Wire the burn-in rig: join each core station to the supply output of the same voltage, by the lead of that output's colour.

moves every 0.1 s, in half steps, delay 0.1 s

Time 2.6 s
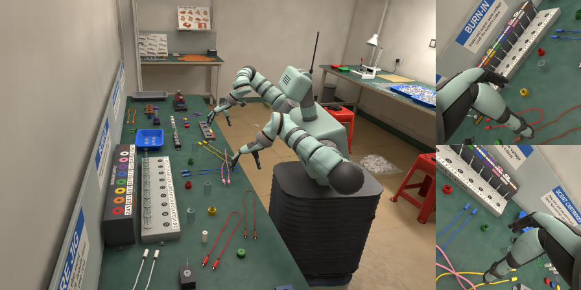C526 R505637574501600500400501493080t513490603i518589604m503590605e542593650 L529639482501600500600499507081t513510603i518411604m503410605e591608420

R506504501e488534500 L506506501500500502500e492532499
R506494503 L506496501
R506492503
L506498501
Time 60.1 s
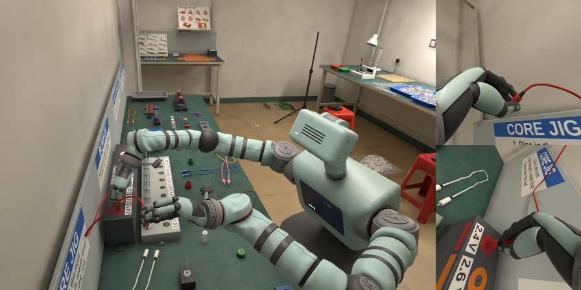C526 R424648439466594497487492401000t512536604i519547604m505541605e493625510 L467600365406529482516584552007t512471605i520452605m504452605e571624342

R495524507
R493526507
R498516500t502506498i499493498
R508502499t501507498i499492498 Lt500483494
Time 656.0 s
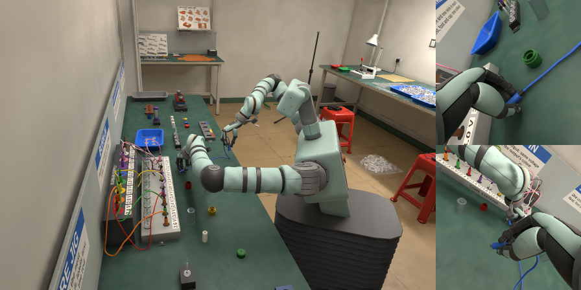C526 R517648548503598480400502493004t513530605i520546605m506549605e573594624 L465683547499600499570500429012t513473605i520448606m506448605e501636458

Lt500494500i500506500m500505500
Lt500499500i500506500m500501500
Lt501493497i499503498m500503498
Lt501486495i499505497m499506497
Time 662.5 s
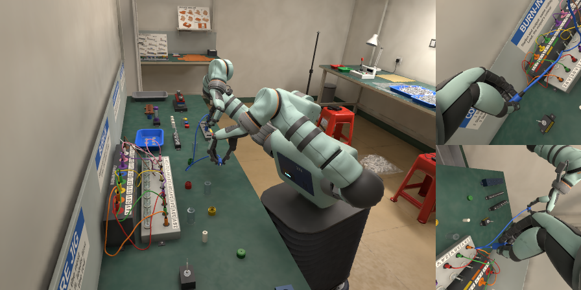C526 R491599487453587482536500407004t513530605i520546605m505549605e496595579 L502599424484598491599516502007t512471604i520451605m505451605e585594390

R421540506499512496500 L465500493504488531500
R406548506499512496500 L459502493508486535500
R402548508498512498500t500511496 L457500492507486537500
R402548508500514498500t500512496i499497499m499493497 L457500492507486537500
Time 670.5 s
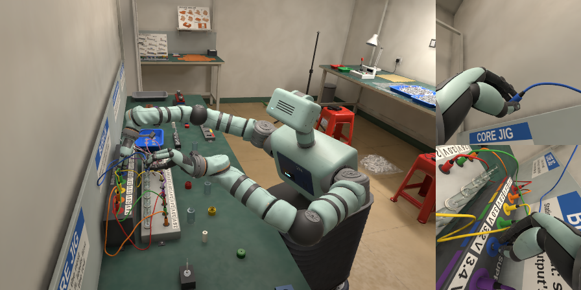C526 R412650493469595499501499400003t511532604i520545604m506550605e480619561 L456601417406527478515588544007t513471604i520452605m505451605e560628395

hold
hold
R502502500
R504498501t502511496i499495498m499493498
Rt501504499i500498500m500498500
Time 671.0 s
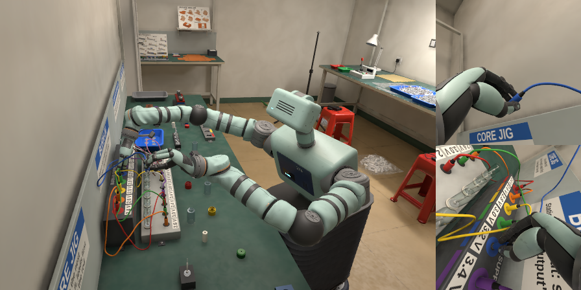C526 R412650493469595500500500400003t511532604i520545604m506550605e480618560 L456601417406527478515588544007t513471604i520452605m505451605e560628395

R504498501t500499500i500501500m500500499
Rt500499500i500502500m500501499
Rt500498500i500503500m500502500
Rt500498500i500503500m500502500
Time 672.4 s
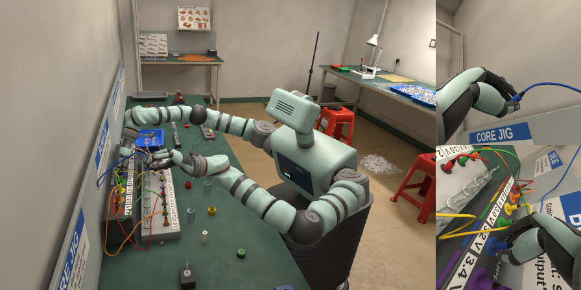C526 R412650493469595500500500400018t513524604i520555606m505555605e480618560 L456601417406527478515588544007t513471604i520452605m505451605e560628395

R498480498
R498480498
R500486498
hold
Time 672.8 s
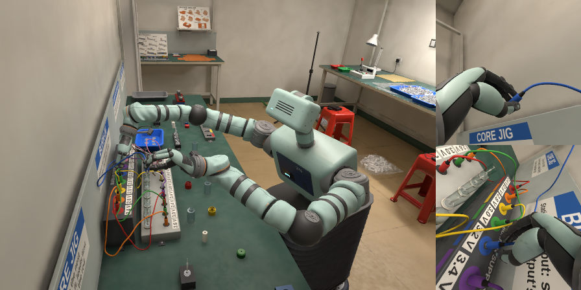C526 R411646492469595500500500400018t513524604i520555606m505555605e480617558 L456601417406527478515588544007t513471604i520452605m505451605e560628395

hold
Rt500502500i500496500m500498500
Rt500504500i500494500m500495500
Ri500494499
Rt500503500i500494499m500495500
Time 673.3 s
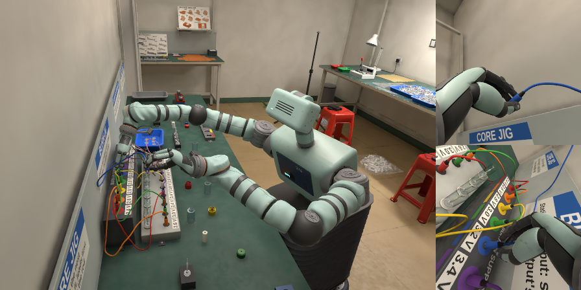C526 R411646492469595500500500400011t513527604i520550605m505551605e480617558 L456602417406527478515588544007t513471604i520452605m505451605e560628395

Rt500503500i500495500m500495500
Rt500503500i500496500m500495500
Rt500503500i500495500m500495500
Rt500504500i500499500m500495500
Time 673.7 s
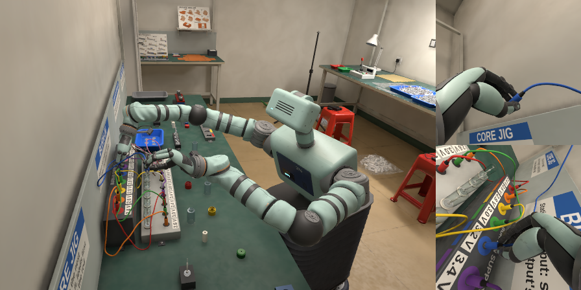C526 R411646492469595500500500400003t513530604i521545606m505546605e480617558 L456602417406527478515588544007t513471604i520452605m505451605e560628395

Rt500502499i499498499m500499499
Rt501507498i498495498m500497498
Rt501511497i498493498m499496498
Rt501511497i498493498
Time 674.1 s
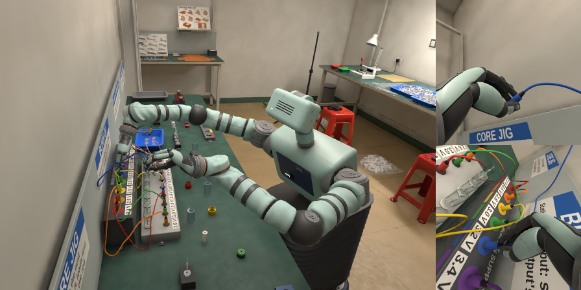C526 R411646492469595500500500400000t512532604i520545606m505542604e480617558 L456602417407528478515588544007t513471604i520452605m505451605e560628395

hold
R502502500i498492497m500498499
R502506502t502509497
hold
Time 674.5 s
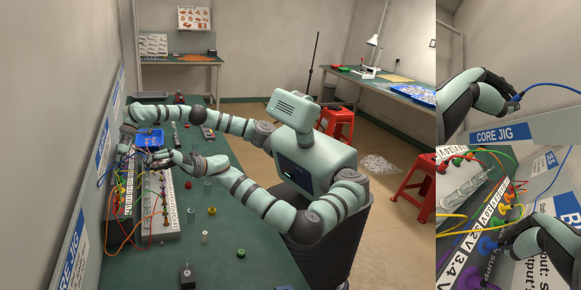C526 R411646492469595500501500400000t511533604i520544606m505540603e480617558 L456601417406527478515588544007t513471604i520452605m505451605e560628395

hold
hold
R499508504
R499512506
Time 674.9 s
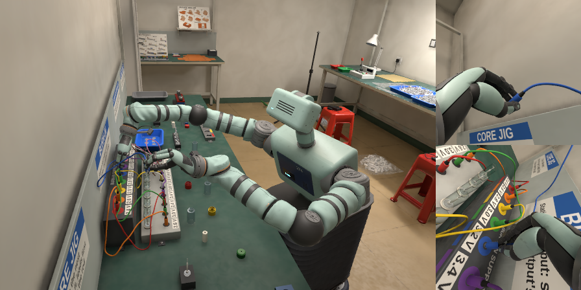C526 R411647492469595500501500400000t511533604i520544606m505540603e480617558 L456602417406527478515588544007t513471604i520452605m505451605e560628395

R497516508
R495522507
R493524505
R489526505 Lt501484494
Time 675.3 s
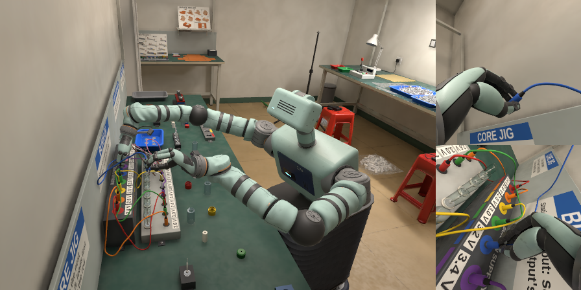C526 R411647493468595499501499400000t511533604i520544606m505539603e480618558 L457601417406527478515588544007t513471604i520452605m505451605e560628395

R492528501
R496526501
R499526506e499506504
R498526512e501504508
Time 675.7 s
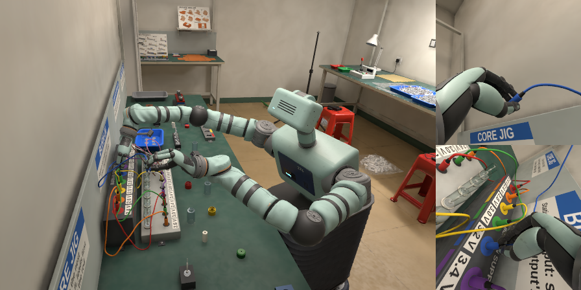C526 R411648492468595499500499400000t511532604i520543605m505539603e480618558 L457601417406527478515588544007t512471604i520452605m505451605e560629395

R492528515
R488528517
R484528512
R485528508
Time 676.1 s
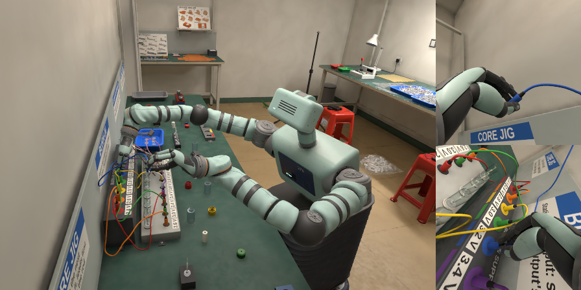C526 R411648493469595499501499400000t511533604i520544605m505539603e480618558 L458601416406527478515588544007t512471604i520452605m505451605e560629395

hold
R489528509
R491520507
R493512507
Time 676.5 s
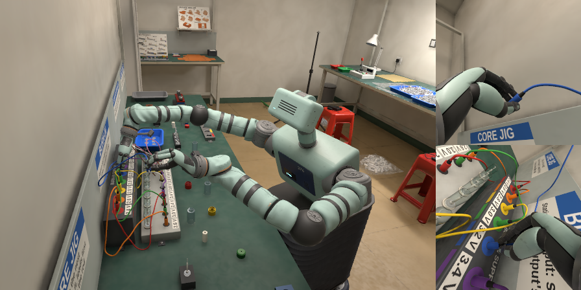C526 R411648493469595499501499400000t511533604i520544605m505540603e480618558 L457601417406527478515588544007t512471604i520452605m505451605e560629395

R495504505
R498496504
R499492504
R502488502
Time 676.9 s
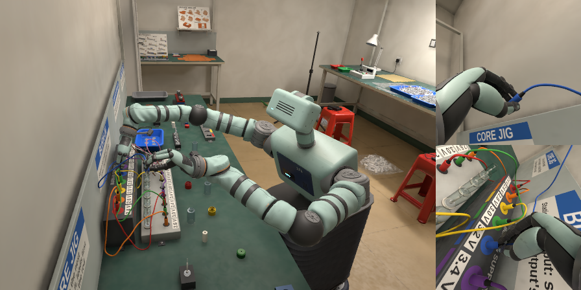C526 R411648493469595500501500400000t512533604i521544606m505540603e480617558 L456602417406528478516588544007t512471604i520452605m505451605e560629395

hold
hold
hold
Lt503484494i498509497
hold
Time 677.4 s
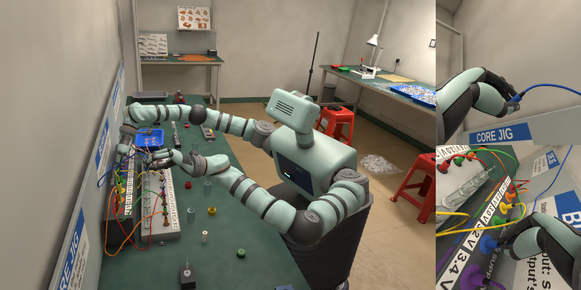C526 R411647493469595500501500400000t512533604i521545606m505540603e480617558 L456601417406527478515588544007t512471604i520452605m505451605e560628395

Rt501504498i499497499m500504501
Rt501494500i500506500m501512502
Rt500488501i500513500m501517502
Rt500487501i501514500m500515501
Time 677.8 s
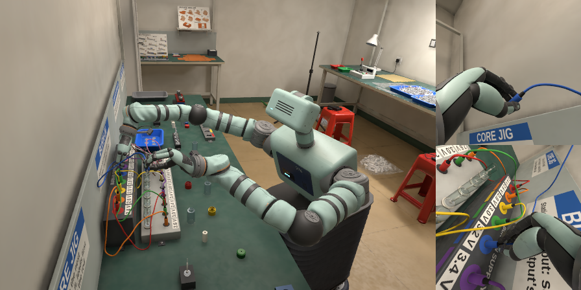C526 R411647493469595500501500400004t513531604i521548606m505547605e480617558 L456601417406527478515588544007t512471604i519452605m505451605e560628395

Ri499509499
Rt500496500
Rm500501500
hold
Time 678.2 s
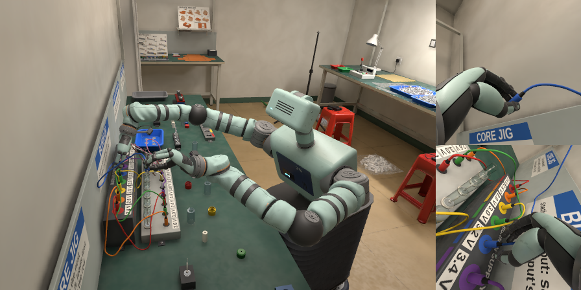C526 R410647493469595500500500400026t513520605i520559605m505559605e480617558 L456601417406527478515588544007t512471604i519452605m505451605e560628395

hold
R504496501
R506492501
R508486499
R512474500
R514458500
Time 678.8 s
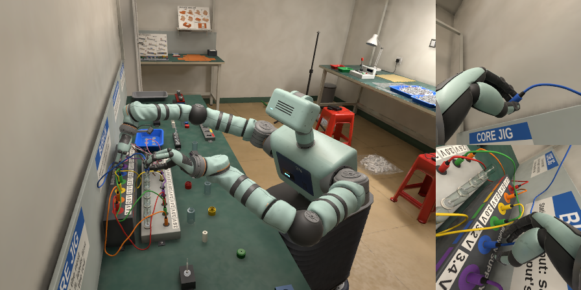C526 R411645493469595500500500400026t513520605i520559605m505559605e481616558 L456601417406527478515588544007t512471604i519452605m505451605e560628395

R518436500
R525422497498504500500
R532418490497512494500
R541424481494520485500t500498500i500502500m500502500e511460477
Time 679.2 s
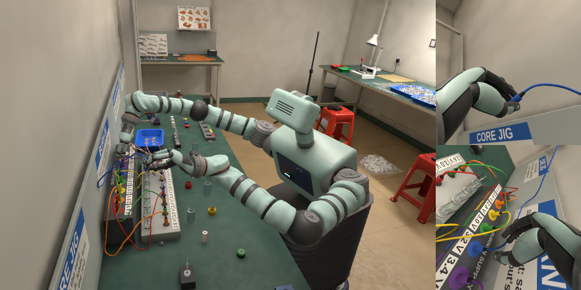C526 R415631492469595500498499400026t513520605i520559605m505559605e482609557 L456601417406527478515588544007t512471604i519452605m505451605e560628395

R550440468489530476500
R557454461485538472500i500501500
R560462459486542470500 L504498501
R560464457484544468500 L505498505
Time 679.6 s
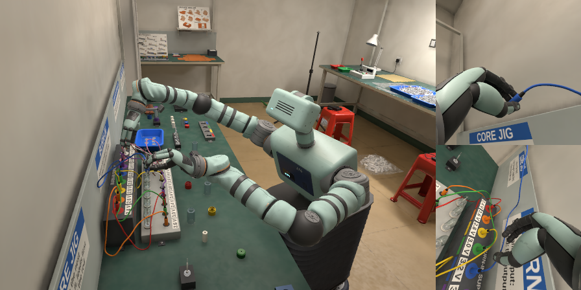C526 R426619485487599497473493404029t513518605i520561605m505561605e485602558 L456602417406527478515588544007t512471604i519452605m505451605e560628395

R560464457484544466500 L512500516
R562464457484544466500 L521502527
R562466457484544468500e515470492 L529504540
R562466459484544468500 L534504551
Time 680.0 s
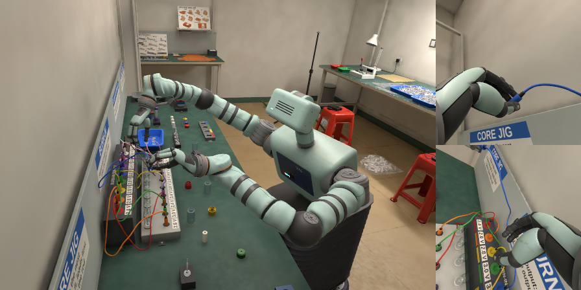C526 R440612475509599486441494420030t513518605i520561605m505561605e488595558 L459603421407528478516588544007t512471604i519452605m505451605e559631396

R562464459484546466500 L535506557e486514514
R562464459484546466500 L535506557e486514518
R562466459484544468500 L535506555e483520520
R562468459484544468500 L535506555e481522522
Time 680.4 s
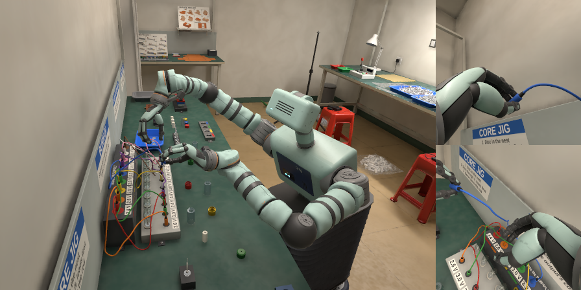C526 R453604466526591468417504445030t513518605i520561605m505561605e493588556 L466604434406527478515588544007t512471604i519452605m505451605e556634399

R559470461484542468500 L533508555e479522525
R557468465486540470500e509486479 L530506550e481520526
R544476473491530479500e499498480 L523504537e485514520
R528484483494518487500e496504483 L517500522e492510513
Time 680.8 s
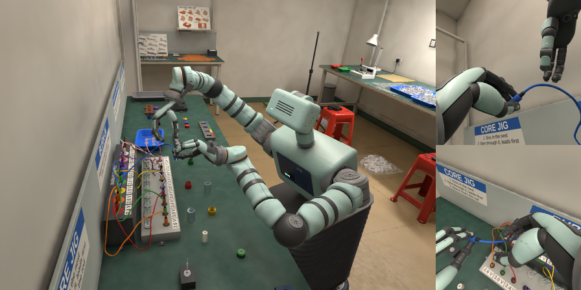C526 R466598457533580450406520471030t513518605i520561605m505561605e495584553 L473606445406527478515588544007t512471604i519452605m505451605e552639404

R515492492497508494500e495504489 L509498511e495506507
R506496497498504498500 Le500500502
L502498500
hold
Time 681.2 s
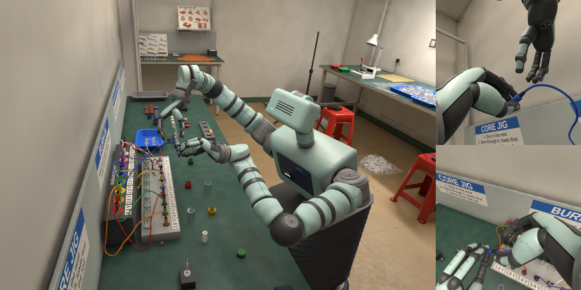C526 R468597455533577446406524477030t513518605i520561605m505561605e495584553 L474607447407527478515588544007t512471604i519452605m505451605e552639405

hold
hold
R502498500
hold
R502498500 L502498500
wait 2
Lt501484494
R504500499500498500500 L504496501
